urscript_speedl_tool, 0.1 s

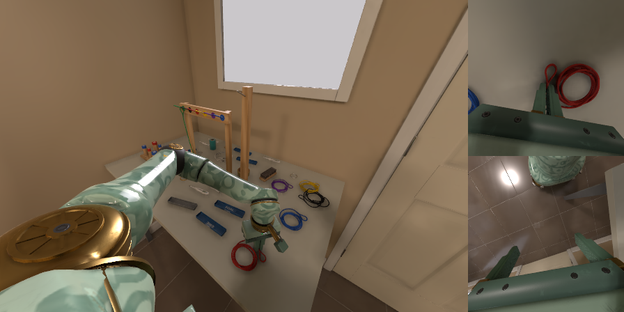R 356 416 0, 0 100 0, -67 0 74, 110. L 83 531 307, 0 100 1, -97 0 -25, 4. Base. Head 48 30. Camera 543, 0 50 87, 100 0 0

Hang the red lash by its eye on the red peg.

speedl(in_tool([0.000, 0.000, 0.000, 0.00, 0.00, 0.00]), a=5) # right
rq_move(0) # right
speedl(in_tool([-0.001, 0.000, -0.008, 0.00, 0.00, 0.00]), a=5) # left
rq_move(254) # left
set_base([0.000, 0.000, 0.00])
set_head([0.00, 0.00])
